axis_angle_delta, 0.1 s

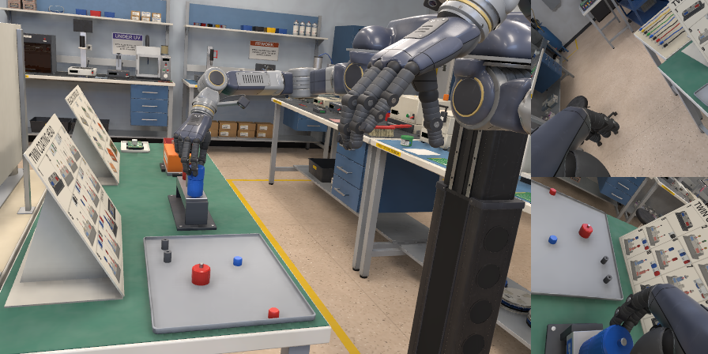R 478 -317 1005, -1 0 -100, 55 83 -1, 35, tips 14 21 124, 24 71 126, 7 72 125, -10 40 59, -21 41 54. L 361 380 1227, 0 0 -100, -100 0 0, 96, tips 15 12 123, 21 -106 124, 4 -106 125, -13 -107 122, -28 -104 102. Base. Camera 664 867 1314, -29 -92 -26, -96 28 8

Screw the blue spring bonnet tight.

right position: 0.0 0.0 0.0; rotation: 0.01 -0.03 -1.00 20.5; gripper: 2.0; thumb: 0.2 1.5 -0.3; index: -0.1 -0.8 -0.2; middle: -0.1 -0.8 -0.2; ring: 0.0 0.1 -0.2; little: 0.0 0.0 -0.1
left position: 0.0 0.0 0.0
base: 0.0 0.0 0.0
